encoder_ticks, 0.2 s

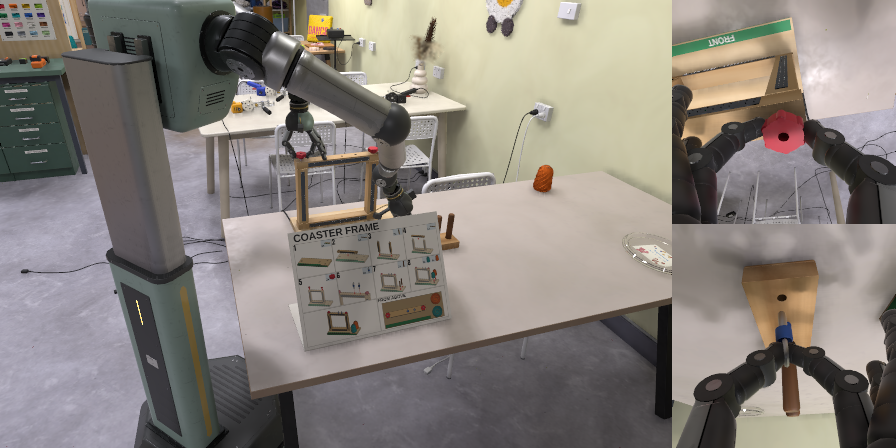R joints 45 51 -84 75 -32 -41 46, 570 -449 833, 38 -32 -87, 65 76 0, 0, tips 0 -5 145, 23 81 144, 0 5 146, -23 78 145. L joints 99 -4 -117 90 -63 7 128, 466 -70 1047, 2 0 -100, -56 83 -1, 25, tips 0 23 144, 23 -78 145, 0 -20 146, -23 -78 145. Torso joints 928. Base. Camera -698 -935 1594, 74 46 -49, 53 -85 1
2564,2627,1095,2900,1685,1576,2570,0,0,-5,145,23,81,144,0,5,146,-23,78,145,3170,2006,722,3076,1330,2128,3506,25,0,23,144,23,-78,145,0,-20,146,-23,-78,145,928,0,0,2048

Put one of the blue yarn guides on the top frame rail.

2564,2626,1094,2896,1687,1578,2569,0,0,3,141,23,81,144,0,-5,141,-23,78,145,3195,1995,685,3085,1377,2149,3304,11,0,15,142,23,-78,145,0,-8,142,-23,-78,145,930,0,0,2048
